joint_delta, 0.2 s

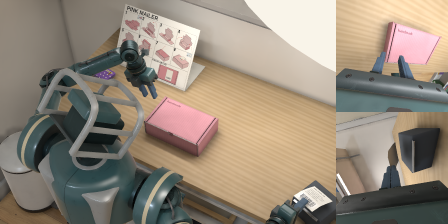R joints 94 129 -119 127 133 16 33, 349 -534 902, 96 -21 -19, -18 5 -98, 0. L joints 75 36 -60 95 84 -97 55, 504 131 916, 8 -26 -96, -1 -97 26, 34. Torso joints 292. Base. Camera -612 -713 2340, 56 38 -74, 52 -85 -5

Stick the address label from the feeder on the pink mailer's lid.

R497489498508501506498500 B500500500
